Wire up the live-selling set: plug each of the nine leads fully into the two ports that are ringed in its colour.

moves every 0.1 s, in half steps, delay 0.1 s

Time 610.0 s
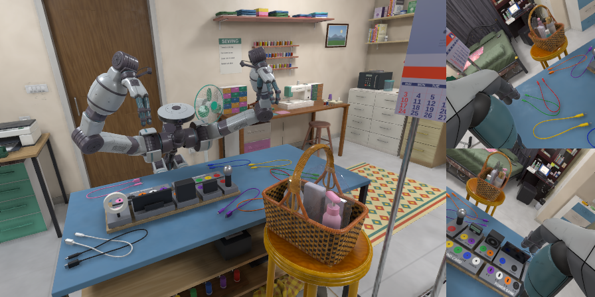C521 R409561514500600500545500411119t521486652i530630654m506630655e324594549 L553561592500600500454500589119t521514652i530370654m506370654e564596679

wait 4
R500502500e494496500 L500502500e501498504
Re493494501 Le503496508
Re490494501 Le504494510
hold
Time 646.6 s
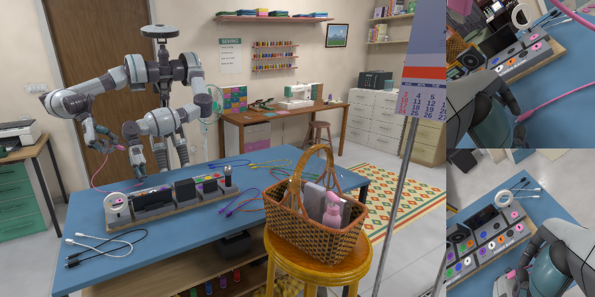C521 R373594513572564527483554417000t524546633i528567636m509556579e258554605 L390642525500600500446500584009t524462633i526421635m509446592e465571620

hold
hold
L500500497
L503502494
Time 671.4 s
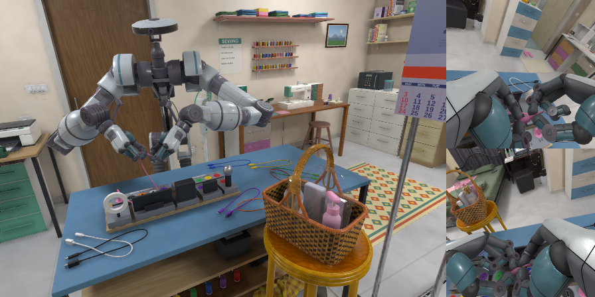C521 R415593485564570531523521405000t524549633i527569636m509554584e287597556 L420597487421560493475478594000t525455633i527431635m509444579e545580587

Rm500501497
Lt500501500i500499500
Rm500501498 Li500498500
Lt500503500i499497500
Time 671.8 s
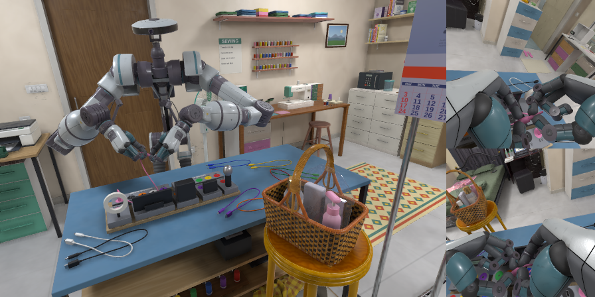C521 R415593485564570531523521405000t524549634i527569636m509555580e287597556 L420597487421560493475478594000t524457633i527430635m509444579e545580587

Lt500508500i499492500m500501504
Lt500509500i499492500m500500507
Lt500505500m500500507
Lt499500500m500500507
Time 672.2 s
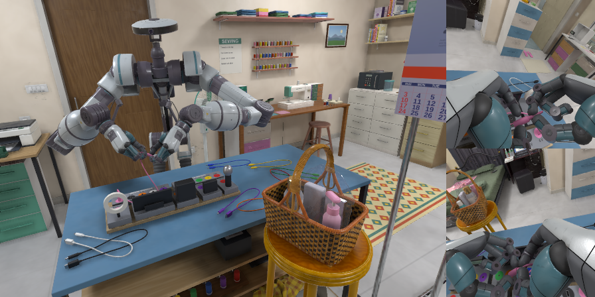C521 R415593485564570531523521405000t524549634i527569636m509555579e287597556 L420598487421560493475478594012t524465633i526421635m509444585e545580587

Lt500498500m500501506
Lt500498500m500501505
Lm499501503
R500500500500498500500 L503500500
R499502496499494501500 L517498503m500500501
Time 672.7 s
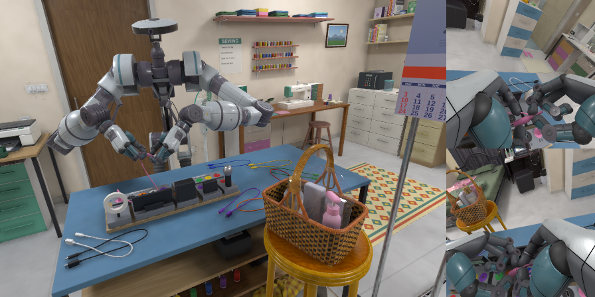C521 R415593485564570531523521405000t524549634i527569636m509555579e287597556 L420598487421560493475478594009t524463633i526421635m509446592e545580587

R496502493497490506500 L538496507
R493504487496482510500 L568494514e548466545
R492506483493474513500 L593496517500502500500e561452561
R490510479491468514500 L615498519500512494500e568434568
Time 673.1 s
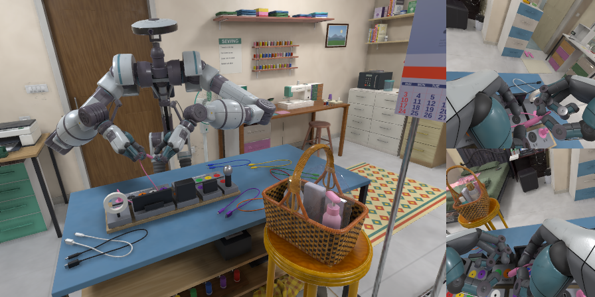C521 R414594484560573534529520406000t524549634i527569636m509555579e288595554 L427597489421561493475478594009t524463633i526421635m509446593e550576592

R489510475489466514500 L623498519500522486500e562424565
R486510475487464516500 L627498517499530482500e555422558
R486512475486464514500 L627502517500532480500
R486512477486464514500 L629504516499534479500
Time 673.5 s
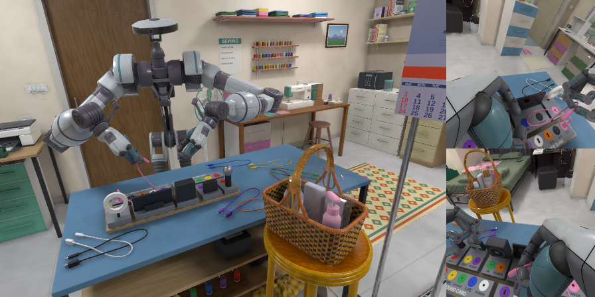C521 R411596479543581540548517414000t524549634i527569636m509555579e290590547 L451596493425566502485480597009t524463633i526421635m509446593e562562605

R489508477486464511500 L627498517497536480500
R486510477484464513500 L629498519496536479500
R487514479484464510500 L627502520494534480500
R484510479483464508500 L626500519494534480500
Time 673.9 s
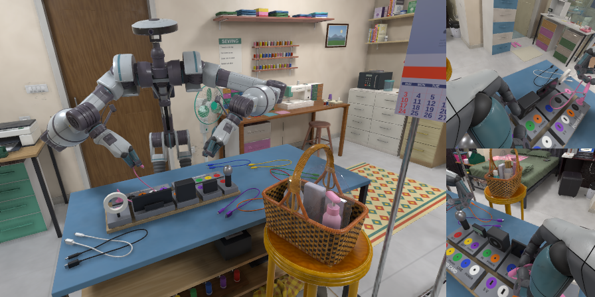C521 R407599475525588540567514427000t524549634i527569636m509555579e294587542 L477597498438576517506483598009t524463633i526421635m509446593e568554614

R486510480483464508500 L624502520493534482500e511474525
R486512480482464507500 L624502520492536480500e510478524
R486512480482464507500 L627502520490536482500e508478520
R484514479480464506500 L626504521490534482500
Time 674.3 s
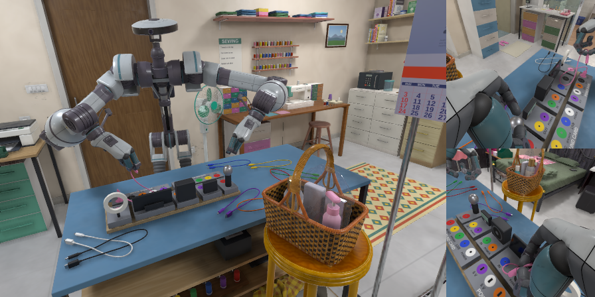C521 R404601470510594534583511445000t524549634i527569636m509555579e296583538 L503597502453585525527486595009t524463633i526421635m509446593e571549621

R484510479480464503500 L626502521489534483500
R484512482482464501500 L626504521487534482500
R483514483482464501500 L626504521486534483500
R484512482480464500500e499488493 L624502523486534486500
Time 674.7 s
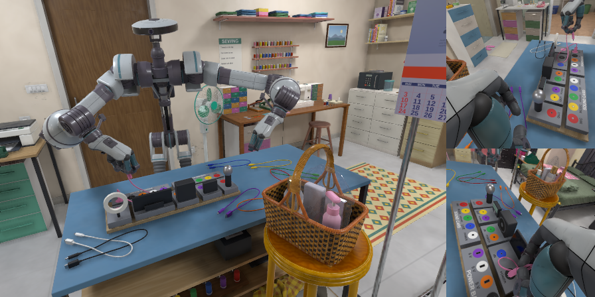C521 R400604466500598522594507467000t524549634i527569636m509555579e298582536 L530598507470592527547490588009t524463633i526421635m509446593e572546625

R483512480480464500500 L626502524486534486500
R482512482480464497500 L626504524484534487500e503490503
R483516483482464496500 L627504523484534487500e501490499
R480518483482464496500 L626504524483534489500
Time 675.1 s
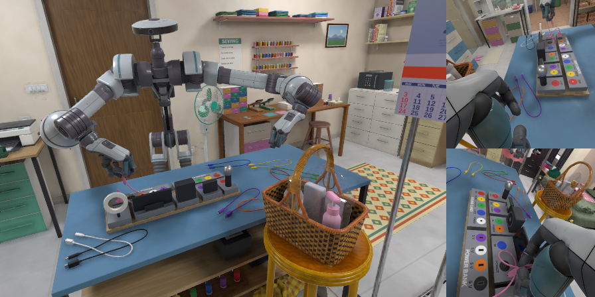C521 R397607461497600508600504491000t524550634i527569636m509555579e298580535 L556599512484596521566494575009t524463633i526421635m509446593e573544627

R482518482483466494500 L626504524483534489500
R476528476486472494500 L627506526482534490500
R475536472490482496500 L626506524483534491500
R482544476496490499500 L613504520484530493500
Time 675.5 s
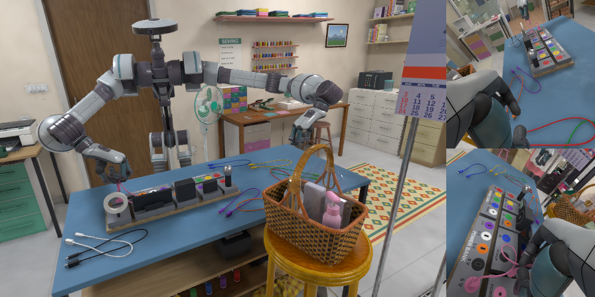C521 R393611457500600495599500514000t524550634i527569636m509555579e298581536 L582599516495599511581498558009t524463633i526421635m509446593e573544626

R492548486 L595504516487526493500e493498465
R497542494 L568504511492518494500
R499526499 L542502509494512497500
R499512501 L518500504497506497500
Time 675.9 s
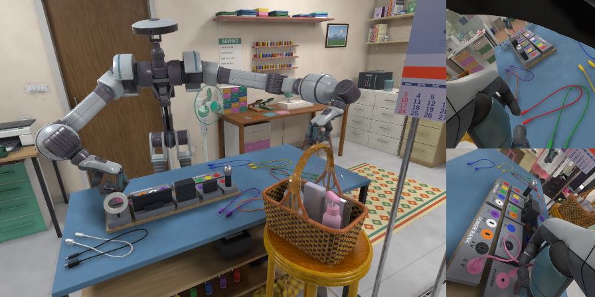C521 R390620453501600494598500519000t524550634i527569636m509555579e299584536 L602600520499600501590501543009t524463633i526421635m509446593e572545620

L506500500
hold
hold
hold
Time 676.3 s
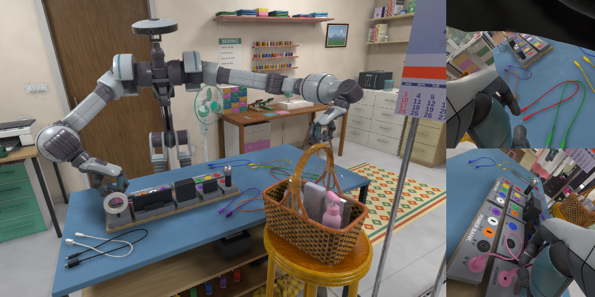C521 R390622454501600494598500519000t524550634i527569636m509555579e299584537 L605600521500600499592501540009t524463633i526421635m509446593e571545619

hold
R500504500494500497500
R500510500493500496500
R500514500493500496500
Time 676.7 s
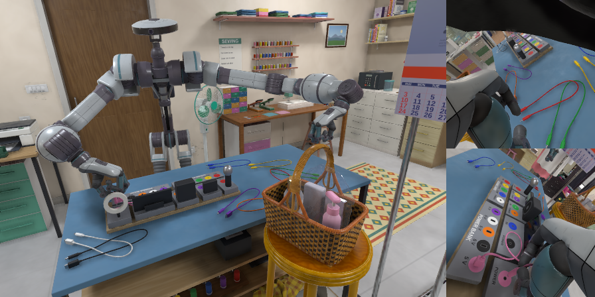C521 R390622453502600491598499519000t524550634i527569636m509555579e298585538 L605600520500600499591500540009t524463633i526421635m509446593e571545619

R501512499
hold
hold
hold
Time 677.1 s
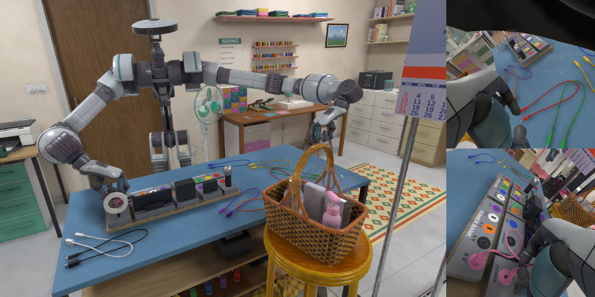C521 R390624453504599489598498519000t524550634i527569636m509555579e298586539 L604600520500600499591500540009t524463633i526421635m509446593e571545619

hold
R499504501
R497508500
R499510501
R500510500
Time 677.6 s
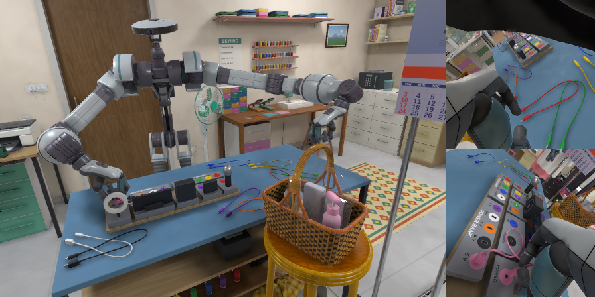C521 R390625453504599489598498519000t524550634i527569636m509555579e298586539 L604600520500600499591500540009t524463633i526421635m509446593e571545619

R500510500
R500510500
hold
hold
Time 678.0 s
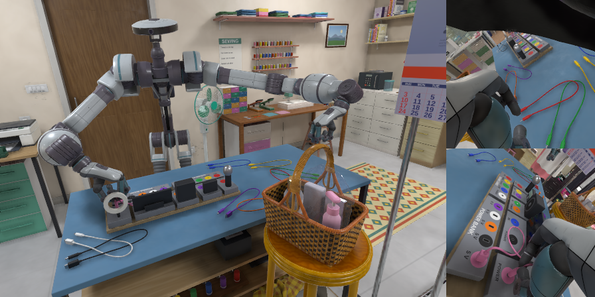C521 R390627453504599489598498519000t524550633i527569636m509555579e298587539 L604600520500600499591500540009t524463633i526421635m509446593e571545619

hold
R501512499
R501518499
R500522500
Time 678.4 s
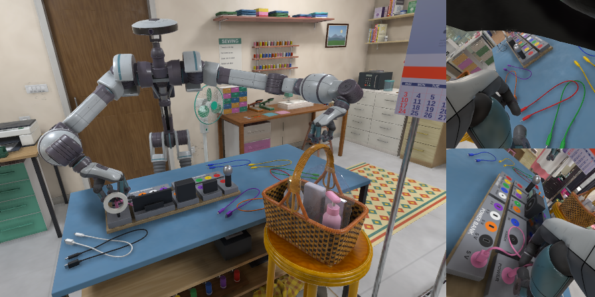C521 R390627453504599489598498519000t524549633i527569636m509555579e298587539 L604600520500600499591500540009t524463633i526421635m509446593e571545619

R499524501
R499530501
R500532500
R499530499
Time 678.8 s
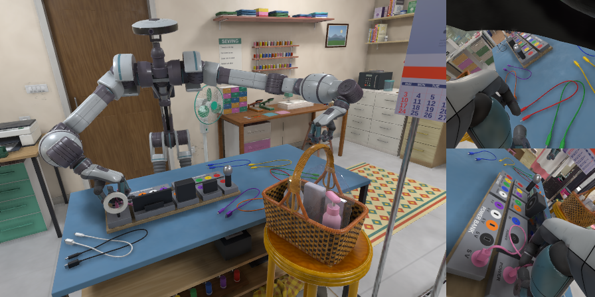C521 R390629453504599489598498519000t523548633i527569635m509555579e298588540 L604600521500600499591500540009t524463633i526421635m509446593e571545619

R499520499
R497516500
R497510500
R497504500 L500498497
